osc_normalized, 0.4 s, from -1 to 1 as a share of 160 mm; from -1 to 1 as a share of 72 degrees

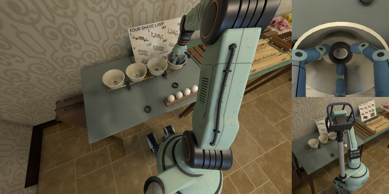R 480 -230 110, 0 0 -100, 34 94 0, 44, tips 0 -30 147, 26 15 147, -26 15 146. Base. Head -22 62. Camera 36 186 625, 44 -18 -88, -38 -93 0

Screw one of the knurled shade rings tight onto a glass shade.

[0.000, 0.000, -0.003, -0.001, 0.000, -0.027, 0.63, 0.000, 0.085, -0.037, -0.122, -0.066, -0.056, 0.124, -0.066, -0.056, 0.000, 0.000, 0.000, 0.000, 0.000]
